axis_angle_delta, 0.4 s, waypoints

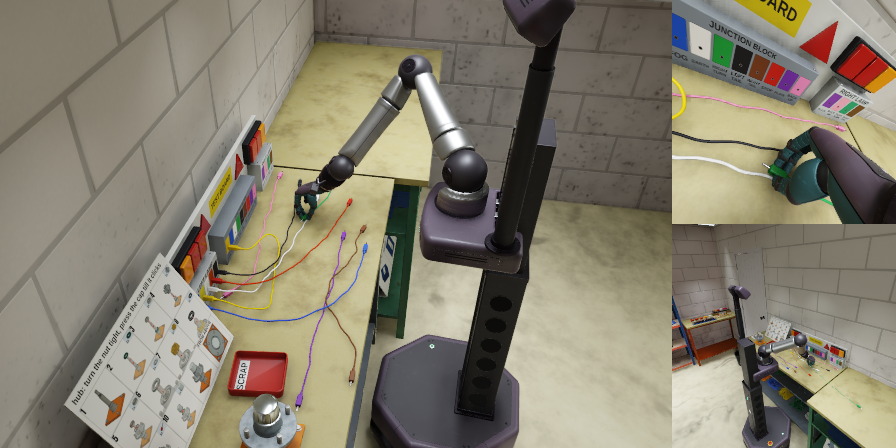R 540 -96 875, 3 10 -99, 94 -34 0, 8, tips 16 35 125, 24 58 126, 6 58 125, -10 42 56, -22 42 51. Base. Camera 72 1393 2070, 19 -76 -62, -97 -24 0

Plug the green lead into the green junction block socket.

position: -2.9 3.0 3.8; rotation: -0.27 -0.18 0.94 0.2; gripper: 0.0; thumb: 0.0 1.2 -0.4; index: -0.1 -0.5 -0.2; middle: 0.0 -0.7 -0.3; little: 0.0 0.0 0.0
base: 0.0 0.1 0.0
